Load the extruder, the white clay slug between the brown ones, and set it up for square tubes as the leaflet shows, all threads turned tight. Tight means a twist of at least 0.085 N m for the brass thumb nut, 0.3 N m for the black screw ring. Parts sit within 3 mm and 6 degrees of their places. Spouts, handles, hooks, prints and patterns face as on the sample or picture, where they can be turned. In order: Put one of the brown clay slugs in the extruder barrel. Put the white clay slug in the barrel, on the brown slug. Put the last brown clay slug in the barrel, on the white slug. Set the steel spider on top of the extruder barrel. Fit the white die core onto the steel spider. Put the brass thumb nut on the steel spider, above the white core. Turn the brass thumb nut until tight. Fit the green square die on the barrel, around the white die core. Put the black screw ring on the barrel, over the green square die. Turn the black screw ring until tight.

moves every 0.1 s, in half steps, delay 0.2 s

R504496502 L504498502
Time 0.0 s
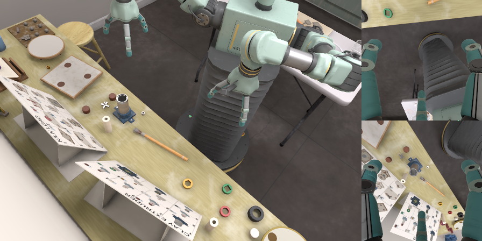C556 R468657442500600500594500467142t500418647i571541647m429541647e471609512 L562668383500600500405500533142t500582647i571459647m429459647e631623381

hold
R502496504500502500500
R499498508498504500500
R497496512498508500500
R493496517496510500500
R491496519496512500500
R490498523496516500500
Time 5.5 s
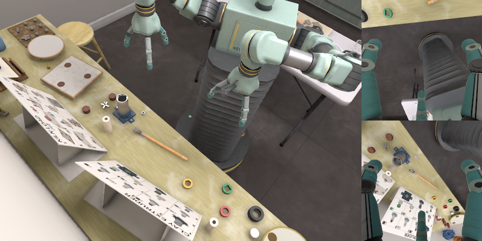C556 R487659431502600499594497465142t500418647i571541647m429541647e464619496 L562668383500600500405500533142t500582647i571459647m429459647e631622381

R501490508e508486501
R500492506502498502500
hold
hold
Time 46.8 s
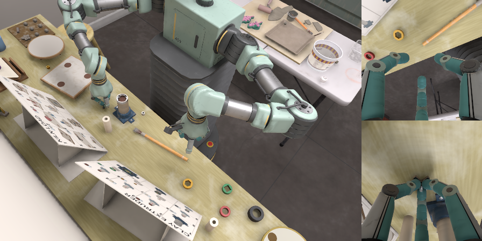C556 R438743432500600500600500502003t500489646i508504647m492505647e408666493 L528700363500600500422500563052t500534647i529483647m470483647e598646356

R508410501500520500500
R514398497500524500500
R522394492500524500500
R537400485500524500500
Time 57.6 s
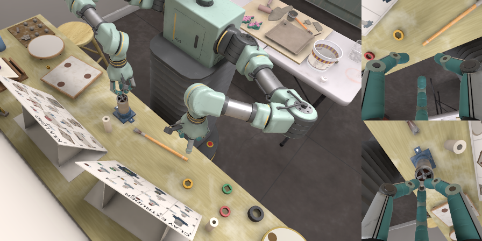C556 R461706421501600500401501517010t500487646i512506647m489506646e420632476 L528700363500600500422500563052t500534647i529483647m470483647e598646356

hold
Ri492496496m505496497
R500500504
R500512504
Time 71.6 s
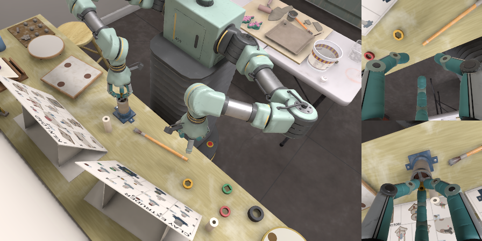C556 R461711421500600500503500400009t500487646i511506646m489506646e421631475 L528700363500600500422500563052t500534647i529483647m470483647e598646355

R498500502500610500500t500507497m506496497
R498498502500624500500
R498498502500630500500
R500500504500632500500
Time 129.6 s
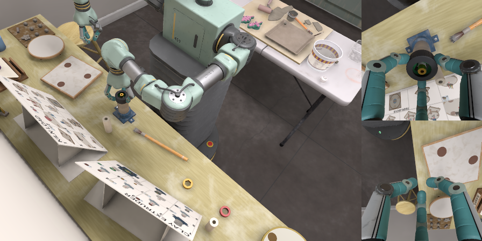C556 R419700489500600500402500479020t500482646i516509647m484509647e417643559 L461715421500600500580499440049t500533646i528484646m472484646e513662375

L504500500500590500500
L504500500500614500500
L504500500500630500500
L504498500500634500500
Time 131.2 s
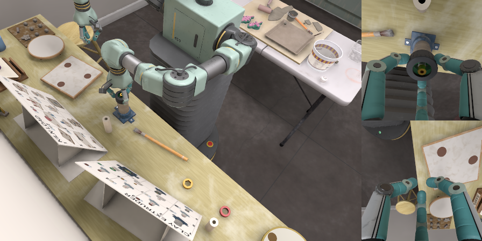C556 R419700489500600500402500479020t500482646i516509647m484509647e417642559 L461715421501600500404501527049t500533646i528484646m472484646e514643377

L502498500500636500500
L502498500502638500500
L502498500500638500500
L502498502500636498500
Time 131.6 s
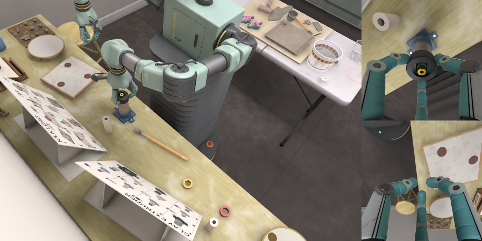C556 R419700489500600500402500479020t500482646i516509647m484509647e417642559 L461715421500600499445501584049t500533646i528484646m472484646e514640378

L504498502500636500500i487510495m516508494
L504498502500636500500
L504498500502636500500
L502498502500636498500
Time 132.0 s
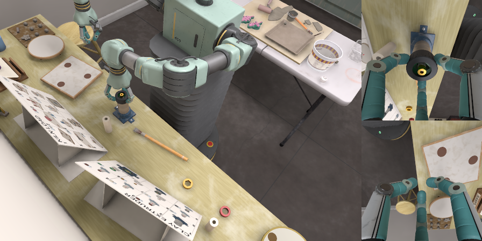C556 R419700489500600500402500479020t500482646i516509647m484509647e417642559 L461715421500600499533500594049t500533646i528484646m472484646e514636379

L502498502500636498500
L502498502500634500500
L504498502500616500500
L504498502500592500500t500491497i490507496m512507496
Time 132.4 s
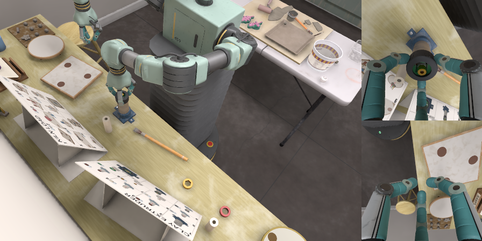C556 R419700489500600500402500479020t500482646i516509647m484509647e417642559 L461715421501600499592500540049t500533646i528484646m472484646e514634380

L504498502500558500500t500497499i497503499m504502499
L504498500500526500500t500501500i501500500m499500500
L504498500500486500500t500502500i502499500m498499500
L504498500500450500500t500503500i503499500m498498500
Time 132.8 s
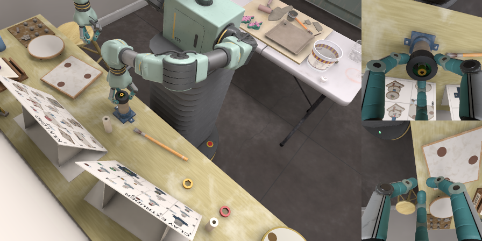C556 R419700489500600500402500479020t500482646i516509647m484509647e417642559 L461715421500600500599500490050t500533646i528484646m471484647e514633381

L504498500500414500500t500503500i503499500m498498500
L504498500500388500500t500502500e498516496
L502498500500374500500i502499500m498499500
L502498500498370502500t500501500i502499500
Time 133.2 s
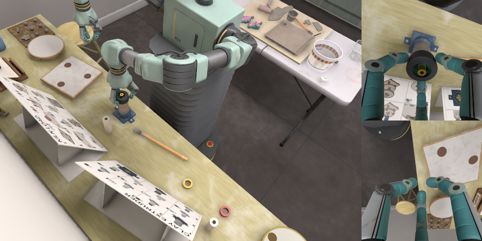C556 R419700489500600500402500479020t500482646i516509647m484509647e417642559 L461715421501600500598499521057t500537646i531483646m469481647e514634380

L502498500498370502500i501499500
L504496502498370502500m499500500
L504496502500368500500
L504498502500368500500e499524492
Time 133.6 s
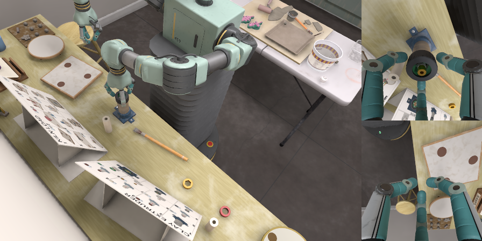C556 R419700489500600500402500479020t500482646i516509647m484509647e417643559 L461715421500600499555501584060t500538646i533482646m468481647e514636379

L504498500500368500500
L502498500500370502500
L502496500498370502500
L504498500498368500500
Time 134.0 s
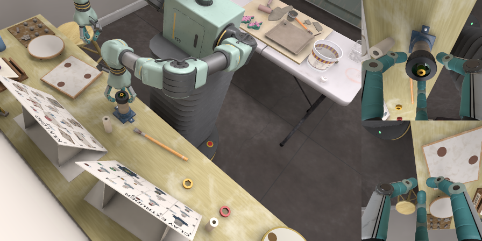C556 R419700489500600500402500479020t500482646i516509647m484509647e417643559 L461715421501600500489500599060t500538646i533481646m467481647e514639378

L504498500498368500500
L504498500500368500500
L502498500500370502500
L502498500500370502500
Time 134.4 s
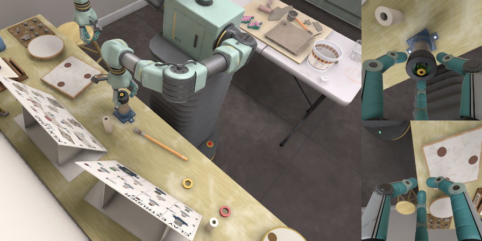C556 R419700489500600500402500479020t500482646i516509647m484509647e417643559 L461715421501600499416501554060t500538646i533481646m467481647e514642377

L502496500498370502500
L504496502498368500500
L504498502498368500500
L504498502500368500500e500534494
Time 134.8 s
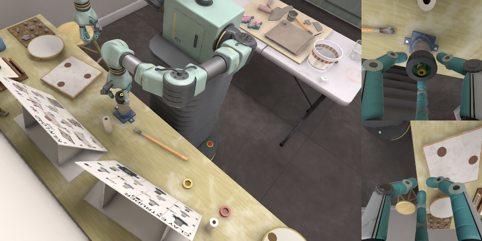C556 R419700489500600500402500479020t500482646i516509647m484509647e417643559 L461715421500600500401500489060t500538646i533481646m467481647e514645376

L504498500500370500500
L504496500500370502500
L502498500498370500500
L502498500498370500500
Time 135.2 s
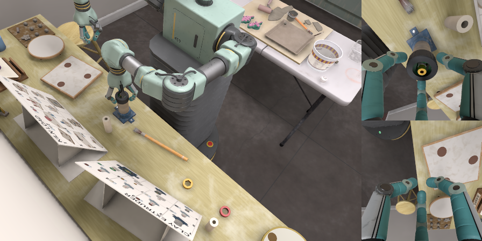C556 R419700489500600500402500479020t500482646i516509647m484509647e417643559 L461715421501600500446500416060t500538646i533481646m467481647e514651375

L502498502500370500500
L504496500500368502500
L504498500500368502500
L504498500498372500500t500497501i497502501m504502500e494540502
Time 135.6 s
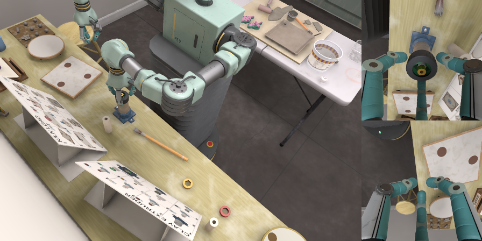C556 R419700489500600500402500479020t500482646i516509647m484509647e417643559 L461715421501600500521500402060t500538646i533481646m467481647e514656375

L504498500500390500500t500496501i496502501m504503500
L502498502500412500500t500496500i496502500m504503500
L502496500500446500500t500495500i495503500m504503500
Lt500494500i495503500m500501500
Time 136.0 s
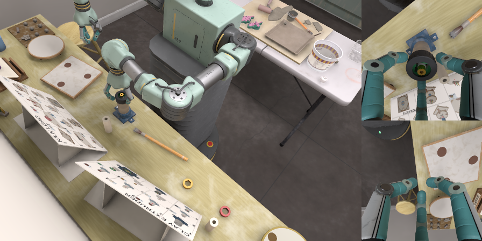C556 R419700489500600500402500479020t500482646i516509647m484509647e417643559 L461715421501600500581499441054t500535647i530483647m470482647e514663375

Lt500499499i498501499m502501499
Lt500495498i492504497m508505497
Lt500490496i486507494m514509495
L502498500500504502500t500487496i483509494m516511494
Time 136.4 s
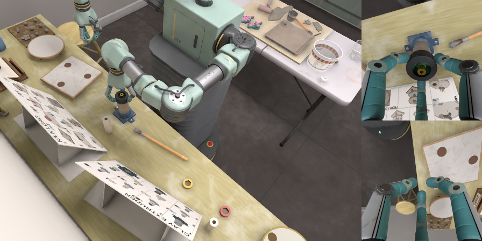C556 R419700489500600500402500479020t500482646i516509647m484509647e417643559 L461715421501600500590499455050t500533646i529484647m472482646e513663375

L504496500500524502500
L504496500500550500500
L504496500500584500500
L502498500500608500500i485509494
L504498500500624500500m516509494
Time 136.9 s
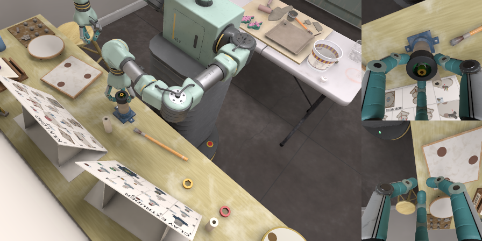C556 R419700489500600500402500479020t500482646i516509647m484509647e417643559 L461715421501600500580499440049t500533646i527484646m472484646e514661375

L504498500500630500500
L502496500500630500500
L502498500500630500500
L502498500502630500500
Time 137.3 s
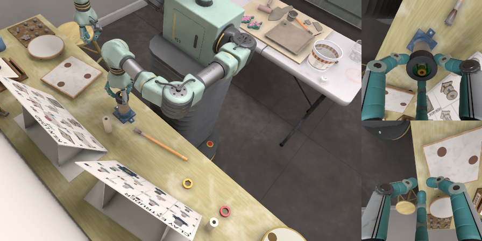C556 R419700489500600500402500479020t500482646i516509647m484509647e417643559 L461715421500600499520499402049t500533646i527484646m472484646e514655375

L502498502502632500500i486510494m516508494
L502498502502632500500
L502498502500632500500
L504498502500632500500
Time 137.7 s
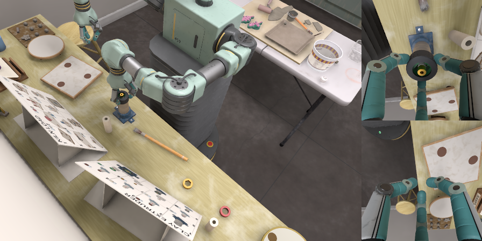C556 R419700489500600500402500479020t500482646i516509647m484509647e417643559 L461715421500600500445500416049t500533646i528484646m472484646e514650375

L504498502500630500500
L504498500500630500500
L504498500500630500500
L504498502500632498500
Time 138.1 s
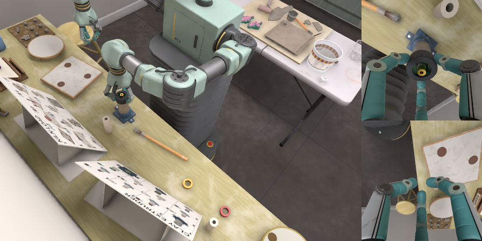C556 R419700489500600500402500479020t500482646i516509647m484509647e417643559 L461715421500600500402500480049t500533646i528484646m473483646e514645376

L504498502500632498500
L504498502500632498500
L504498500502630500500i484509494m514509495
L504498500502630500500
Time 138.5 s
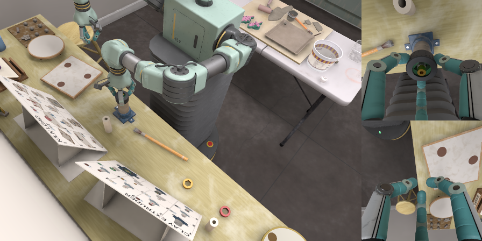C556 R419700489500600500402500479020t500482646i516509647m484509647e417643559 L461716421501600499417501555049t500532646i528484646m473483646e514641378

L504498500502630500500
L504498500500632500500
L504498502500632500500
L504498502500632500500
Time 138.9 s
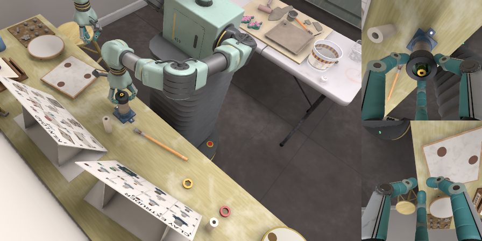C556 R419700489500600500402500479020t500482646i516509647m484509647e417643559 L461716421500600500479500598049t500532646i528484646m472483646e514638379

L504498500500630498500
L504498500500630498500
L502498500500632500500
L504498500500632500500
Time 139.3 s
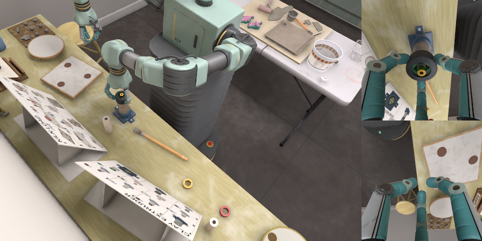C556 R419700489500600500402500479020t500482646i516509647m484509647e417643559 L461716421500600500546500589049t500532646i528484646m472483646e514636379

L504498500500628500500
L504498500500612500500
L502498500500588500500t500491497i489508496m512507496
L502498500500556500500t500497499i496503499m504502499
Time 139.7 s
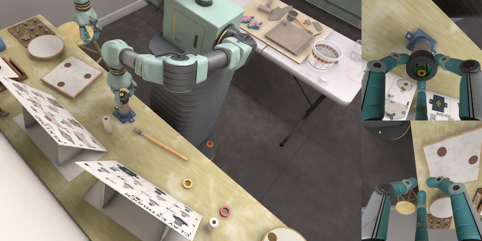C556 R419700489500600500402500479020t500482646i516509647m484509647e417643559 L461716421500600499595500530049t500532646i528484646m472483646e514634380

L502498500500524500500t500501500i501500500m499500500
L504498500500484500500t500502500i502499500m498499500
L504498500500450500500t500503500i503498500m497498500
L504498500500414500500t500503500i503498500m497498500
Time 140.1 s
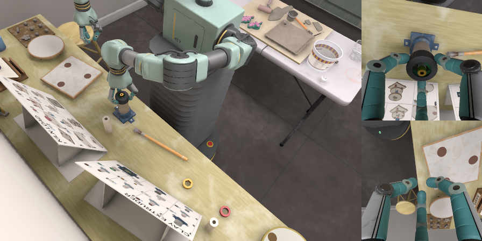C556 R419700489500600500402500479020t500482646i516509647m484509647e417643559 L461716421501600499599499490052t500534646i529483647m471483646e514633381

L502498500500390502500e496518494
L502498500498374502500i502499500
L502498502498370502500t500501500m499500500
L504498502500368500500m499500500
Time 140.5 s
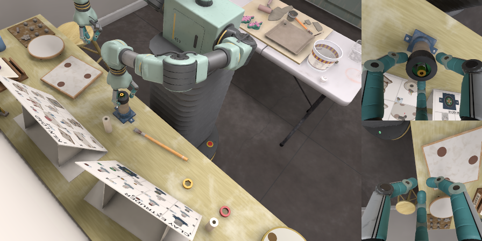C556 R419700489500600500402500479020t500482646i516509647m484509647e417643559 L461716421501600500592500540058t500537646i532482647m468481647e514635380

L504498502500370500500t500501500
L504496500500368502500
L504498500500370502500
L504496500500368502500
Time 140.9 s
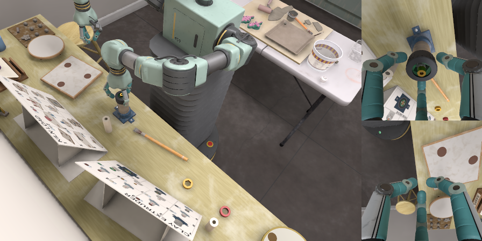C556 R419700489500600500402500479020t500482646i516509647m484509647e417643559 L461716421501600500537500593060t500538646i533481647m467481647e514637379

L504498500500370500500
L502496500498368500500
L502498500498368500500
L502498502498368500500
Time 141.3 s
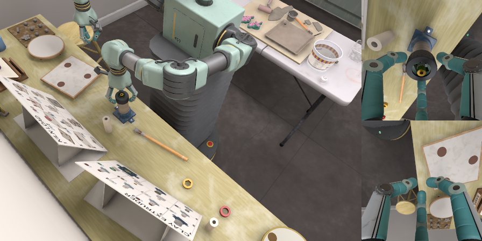C556 R419700489500600500402500479020t500482646i516509647m484509647e417643559 L461716421500600500460500592060t500538646i533481647m467481647e514639378

L504498502500370502500e499528492
L504496500500370502500
L504498500500370502500
L504496500500368500500
